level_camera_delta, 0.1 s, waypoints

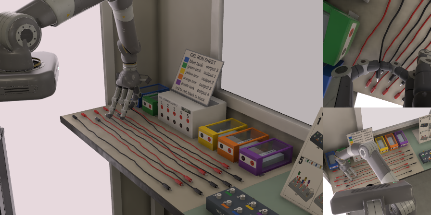R -147 772 1973, -2 100 -4, -49 -4 -87, 0, tips 0 -7 157, 30 107 171, 0 15 159, -30 107 171. Base. Camera 1590, -1 36 93, 100 1 0

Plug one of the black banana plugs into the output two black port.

R514435478498545501500t500505498i500500499m500493496r500500499 B500500501
